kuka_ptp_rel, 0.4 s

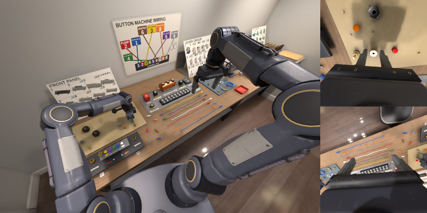R joints 25 2 19 82 -20 94 -8, 380 -367 355, 0 0 -100, 0 100 0, 110. L joints 0 64 31 75 -54 65 -38, 550 36 29, 0 0 -100, 100 4 0, 36. Torso joints 493. Base. Camera 47 -25 704, 62 -20 -76, -31 -95 0

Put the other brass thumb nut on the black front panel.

L: PTP_REL {A1 -0.04, A2 0.02, A3 0.11, A4 -0.13, A5 0.01, A6 0.25, A7 -0.53}
L: GRIP(0.4)
